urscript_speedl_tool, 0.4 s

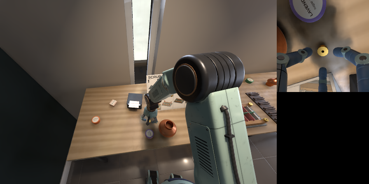R 81 704 334, 0 100 0, -69 1 72, 48, tips 0 -32 146, 28 16 146, -28 16 147. Base. Head 8 50. Camera 746, 0 77 64, 100 0 0

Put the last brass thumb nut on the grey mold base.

speedl(in_tool([0.002, -0.002, 0.008, 0.00, 0.00, 0.00]), a=5)
rq_move(169)
set_thumb([0.000, 0.000, 0.000])
set_index([0.000, 0.000, 0.000])
set_middle([0.000, 0.000, 0.000])
set_base([0.000, 0.000, 0.000])
set_head([0.00, 0.00])
